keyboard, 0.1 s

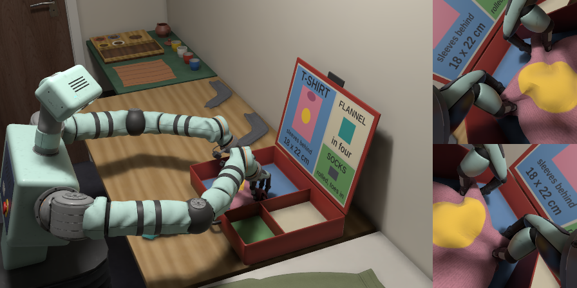R 117 1075 1491, -1 100 0, 75 0 66, 9, tips 12 17 104, 18 38 104, 3 39 106. L 75 1074 1597, 0 100 0, -100 0 -4, 6, tips 13 -21 104, 18 -39 105, 3 -40 106. Base. Camera 1882, -1 51 86, 100 2 0

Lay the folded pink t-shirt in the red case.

R> d1 x9 thumb -2 -13 8 index 2 14 9 middle -1 13 5 L> d1 x6 thumb -2 13 9 index 2 -14 9 middle -1 -13 6
